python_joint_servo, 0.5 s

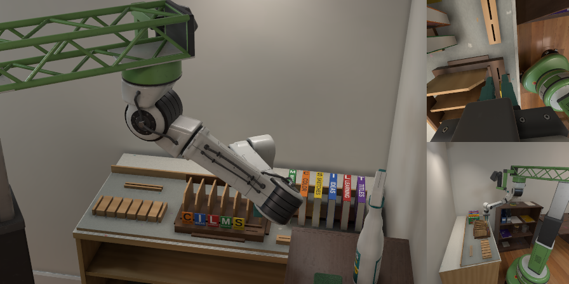R joints 47 59 -116 121 51 -87 119, 699 107 119, 0 0 -100, -59 -81 0, 17. Torso joints 590. Base. Camera -151 -1291 1260, 39 79 -48, 89 -45 0
arm.servo_j([0.827, 1.034, -2.032, 2.120, 0.883, -1.513, 2.076])
arm.gripper.move(0.017)
torso.move(0.590)
base.move(0.000, 0.000, 0.000)

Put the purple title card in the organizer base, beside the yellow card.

arm.servo_j([0.846, 1.105, -1.945, 1.867, 1.008, -1.387, 1.810])
